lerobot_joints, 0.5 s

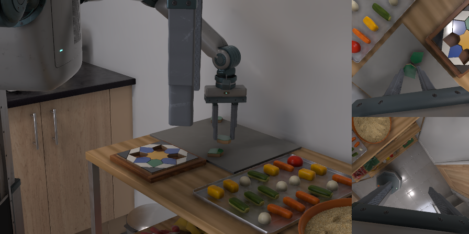R joints -2 120 8 125 118 -78 34, 405 -446 1332, 0 0 -100, 0 -100 0, 128. L joints 74 74 -111 101 76 -55 -49, 459 532 921, 0 0 -100, -99 -16 -1, 45. Torso joints 916. Base. Camera 445 -994 1487, -9 94 -32, 100 10 1
{"right_j1.pos": -1.8, "right_j2.pos": 119.6, "right_j3.pos": 8.0, "right_j4.pos": 124.6, "right_j5.pos": 117.9, "right_j6.pos": -78.0, "right_j7.pos": 34.2, "right_grip.pos": 100, "left_j1.pos": 73.7, "left_j2.pos": 74.5, "left_j3.pos": -111.0, "left_j4.pos": 100.7, "left_j5.pos": 76.5, "left_j6.pos": -54.8, "left_j7.pos": -49.1, "left_grip.pos": 35, "t1.pos": 916.5, "forward.pos": 0.0, "left.pos": 0.0, "turn_left.pos": 0.0}

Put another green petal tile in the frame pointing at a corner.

{"right_j1.pos": -2.2, "right_j2.pos": 119.7, "right_j3.pos": 8.2, "right_j4.pos": 124.4, "right_j5.pos": 117.9, "right_j6.pos": -77.9, "right_j7.pos": 34.2, "right_grip.pos": 100, "left_j1.pos": 65.0, "left_j2.pos": 87.8, "left_j3.pos": -114.9, "left_j4.pos": 125.1, "left_j5.pos": 54.9, "left_j6.pos": -51.7, "left_j7.pos": -56.4, "left_grip.pos": 32, "t1.pos": 916.5, "forward.pos": -0.1, "left.pos": 0.0, "turn_left.pos": 0.0}
